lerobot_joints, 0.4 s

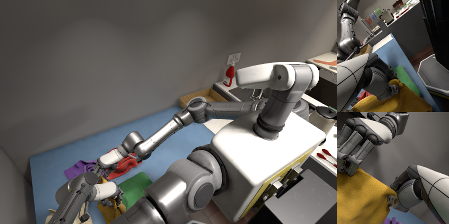R joints 71 -6 -96 69 64 -3 9, 454 410 208, -4 47 -88, -6 88 47, 2, tips 18 46 132, 24 64 135, 7 64 136, -11 57 132. L joints -23 84 -6 127 111 -51 -75, 312 401 208, 0 -8 -100, -7 99 -8, 4, tips 17 -40 134, 27 -60 135, 7 -62 135, -12 -57 133. Torso joints 920. Base. Camera -120 446 1081, 63 -42 -66, -52 -85 5
{"right_j1.pos": 71.2, "right_j2.pos": -6.0, "right_j3.pos": -96.2, "right_j4.pos": 69.4, "right_j5.pos": 63.8, "right_j6.pos": -2.8, "right_j7.pos": 8.5, "right_grip.pos": 2, "right_thumb_x.pos": 17.9, "right_thumb_y.pos": 45.5, "right_thumb_z.pos": 131.7, "right_index_x.pos": 24.2, "right_index_y.pos": 64.3, "right_index_z.pos": 135.5, "right_middle_x.pos": 6.5, "right_middle_y.pos": 63.5, "right_middle_z.pos": 135.9, "right_ring_x.pos": -11.2, "right_ring_y.pos": 56.7, "right_ring_z.pos": 131.6, "left_j1.pos": -23.3, "left_j2.pos": 84.0, "left_j3.pos": -6.0, "left_j4.pos": 127.4, "left_j5.pos": 111.4, "left_j6.pos": -51.4, "left_j7.pos": -74.6, "left_grip.pos": 4, "left_thumb_x.pos": 16.8, "left_thumb_y.pos": -40.2, "left_thumb_z.pos": 134.1, "left_index_x.pos": 26.6, "left_index_y.pos": -59.7, "left_index_z.pos": 135.3, "left_middle_x.pos": 7.0, "left_middle_y.pos": -62.0, "left_middle_z.pos": 135.1, "left_ring_x.pos": -11.6, "left_ring_y.pos": -57.5, "left_ring_z.pos": 132.6, "t1.pos": 920.1, "forward.pos": 0.0, "left.pos": 0.0, "turn_left.pos": 0.0}

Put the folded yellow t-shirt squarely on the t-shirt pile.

{"right_j1.pos": 68.7, "right_j2.pos": -2.2, "right_j3.pos": -96.9, "right_j4.pos": 73.1, "right_j5.pos": 63.3, "right_j6.pos": -5.3, "right_j7.pos": 6.4, "right_grip.pos": 0, "right_thumb_x.pos": 19.9, "right_thumb_y.pos": 65.4, "right_thumb_z.pos": 122.8, "right_index_x.pos": 22.2, "right_index_y.pos": 48.1, "right_index_z.pos": 129.2, "right_middle_x.pos": 6.1, "right_middle_y.pos": 53.6, "right_middle_z.pos": 131.4, "right_ring_x.pos": -11.3, "right_ring_y.pos": 56.7, "right_ring_z.pos": 131.6, "left_j1.pos": -16.3, "left_j2.pos": 79.7, "left_j3.pos": -17.3, "left_j4.pos": 131.9, "left_j5.pos": 95.2, "left_j6.pos": -48.6, "left_j7.pos": -62.0, "left_grip.pos": 0, "left_thumb_x.pos": 19.9, "left_thumb_y.pos": -68.5, "left_thumb_z.pos": 122.0, "left_index_x.pos": 21.9, "left_index_y.pos": -44.8, "left_index_z.pos": 129.0, "left_middle_x.pos": 6.3, "left_middle_y.pos": -53.2, "left_middle_z.pos": 131.1, "left_ring_x.pos": -11.5, "left_ring_y.pos": -55.1, "left_ring_z.pos": 131.7, "t1.pos": 920.7, "forward.pos": 0.1, "left.pos": 0.0, "turn_left.pos": 0.0}
